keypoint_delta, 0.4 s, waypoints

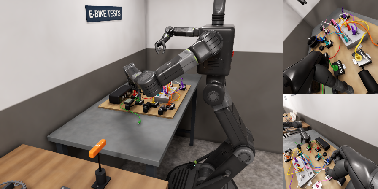R 148 307 1768, 8 82 -57, -99 0 -15, 12, tips 15 28 124, 15 66 125, 6 43 74, -10 40 66, -21 39 59. L -38 514 1365, 0 100 0, -23 0 -97, 49, tips 48 22 116, 21 -42 63, 6 -41 64, -10 -37 59, -21 -38 54. Base. Camera 1421, -1 35 94, 100 2 0

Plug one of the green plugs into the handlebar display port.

R500500500t500500500i500500500m500500500r500500499l501500500 L500504500499500495501500504t495500501i500500500m500500500r500500501l500500501 B500500500
